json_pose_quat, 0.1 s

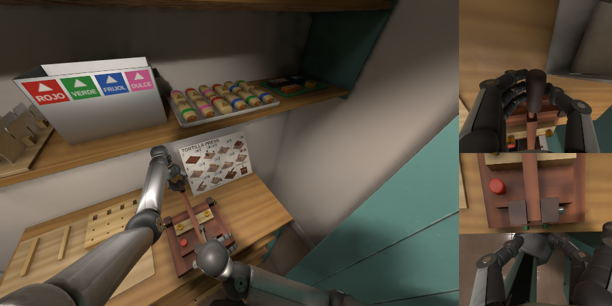R 320 79 135, 27 16 -95, 50 -87 0, 40, tips 0 -29 145, 23 102 129, 0 28 147, -23 102 129. L 671 279 110, -3 -21 -98, 47 -87 17, 25, tips 0 22 144, 23 -20 146, 0 -21 146, -23 -19 146. Base. Head 0 41. Camera 140 1 811, 75 0 -66, 0 -100 0
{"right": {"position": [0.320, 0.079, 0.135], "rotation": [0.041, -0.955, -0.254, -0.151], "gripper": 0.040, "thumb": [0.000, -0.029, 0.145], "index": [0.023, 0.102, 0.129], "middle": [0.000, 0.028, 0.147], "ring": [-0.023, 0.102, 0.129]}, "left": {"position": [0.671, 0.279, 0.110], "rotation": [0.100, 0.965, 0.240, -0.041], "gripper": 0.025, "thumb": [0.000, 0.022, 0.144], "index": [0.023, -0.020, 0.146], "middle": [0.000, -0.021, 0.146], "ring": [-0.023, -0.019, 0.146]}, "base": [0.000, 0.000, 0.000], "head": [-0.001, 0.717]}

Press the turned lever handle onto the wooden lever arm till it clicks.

{"right": {"position": [0.320, 0.079, 0.134], "index": [0.023, 0.102, 0.130], "ring": [-0.023, 0.102, 0.130]}, "left": {"rotation": [0.099, 0.965, 0.239, -0.039], "gripper": 0.011, "thumb": [0.000, -0.011, 0.127], "index": [0.023, 0.000, 0.138], "middle": [0.000, 0.001, 0.138], "ring": [-0.023, -0.001, 0.139]}}
